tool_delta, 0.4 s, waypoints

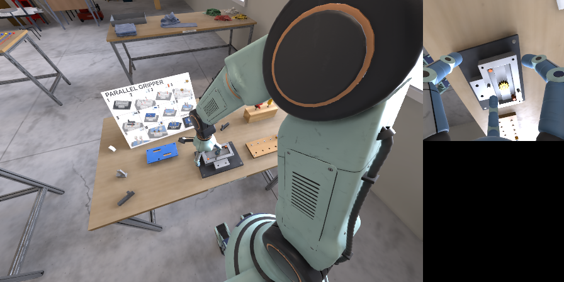R -33 568 338, -4 100 7, 44 -4 90, 101, tips 0 -62 147, 49 28 147, -49 28 147. Base. Camera 658, 0 81 58, 100 0 0

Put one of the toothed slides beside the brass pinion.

R529460498502500479469t500513500i484490500m516490500 B500500500
